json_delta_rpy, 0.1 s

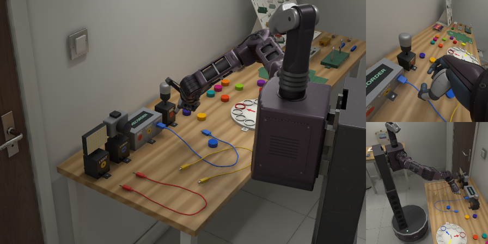R 474 -463 137, 46 -1 -89, -20 -98 -9, 16, tips 14 19 90, 14 59 92, 6 37 62, -8 33 55, -18 33 50. Base. Camera -42 1153 1128, 25 -81 -52, -95 -31 2

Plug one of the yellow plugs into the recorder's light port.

{"base": {"forward": -11.3, "left": 10.5, "turn_left": -0.6}}
